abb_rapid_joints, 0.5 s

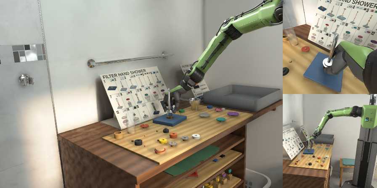R joints -49 82 84 -15 140, 358 -608 68, 32 20 -93, 53 -85 0, 21, tips 15 21 124, 15 71 125, 7 43 71, -10 41 63. Torso joints 771. Base. Camera 914 514 427, -33 -92 -21, -93 35 -6
MoveAbsJ [-49.0,81.7,83.7,-14.6,139.6], vmax, fine, tool0;
g_MoveTo 21.1;
Set_thumb [14.8,21.0,124.1];
Set_index [15.0,71.0,125.4];
Set_middle [6.6,43.2,71.1];
Set_ring [-10.2,40.6,63.0];
Set_torso [770.9];
Set_base [0.0,0.0,0.0];

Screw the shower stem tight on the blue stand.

MoveAbsJ [-41.0,71.5,92.5,-40.4,153.4], vmax, fine, tool0;
g_MoveTo 6.3;
Set_thumb [17.5,49.3,116.1];
Set_index [19.0,42.1,115.5];
Set_middle [6.7,43.3,65.6];
Set_ring [-10.2,41.8,57.7];
Set_torso [772.0];
